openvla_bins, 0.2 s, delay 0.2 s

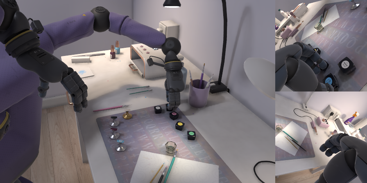R -164 14 555, -1 85 53, 91 23 -36, 83, tips 17 -11 104, 26 92 107, 7 92 107. L 121 40 948, -1 85 52, -18 -51 84, 32, tips 16 -16 106, 26 -63 106, 7 -63 106. Camera 576, 1 -85 -53

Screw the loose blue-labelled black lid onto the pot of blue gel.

128 128 128 128 128 128 255 128 128 128 128 128 128 128 128 128 128 128 128 129 90 105 99 128 128 128 128 128 128 128 128 128
